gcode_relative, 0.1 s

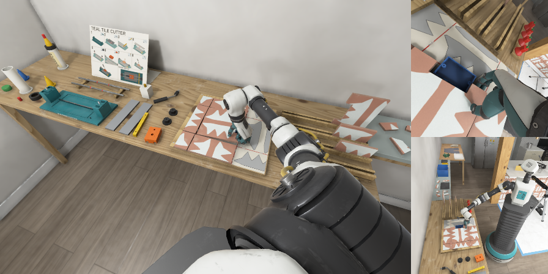R 390 -520 33, 31 18 -93, -80 -47 -36, 41, tips 15 19 124, 24 75 125, 7 75 125, -10 40 66, -21 39 59. Base. Head -40 50. Camera 51 -56 706, 49 -41 -77, -64 -77 0

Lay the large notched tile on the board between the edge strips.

G91 G1 X0.6 Y0.5 Z0.1 A0.1 B-0.2 C0.0 S40.5
